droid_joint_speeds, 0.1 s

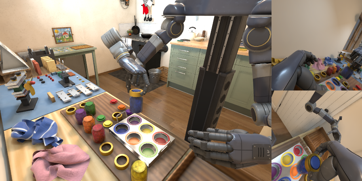R joints 23 49 -41 90 80 -103 -72, 450 -45 245, 17 18 -97, -43 90 9, 50, tips 16 13 124, 24 78 125, 6 77 125, -10 43 56, -22 42 51. L joints 87 22 -54 92 99 -84 -14, 437 248 236, 6 -92 -39, -95 7 -31, 76, tips 15 -1 124, 21 -92 126, 4 -92 125, -12 -93 122, -27 -94 107. Torso joints 640. Base. Camera 757 375 524, -52 -72 -47, -81 59 0

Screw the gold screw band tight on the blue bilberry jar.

[-0.27, 0.55, -0.64, -0.29, 0.45, 0.06, -1.19, 0.64, 0.000, 0.000, 0.000, 0.000, 0.000, 0.000, 0.000, 0.000, 0.000, 0.000, 0.000, 0.000, 0.000, 0.000, 0.000, 0.03, -0.43, -0.19, 0.30, -0.36, 0.15, 0.03, 0.21, 0.000, 0.000, 0.000, 0.000, 0.000, 0.000, 0.000, 0.000, 0.000, 0.000, 0.000, 0.000, 0.000, 0.000, 0.000, -0.011, 0.000, 0.000, 0.00]
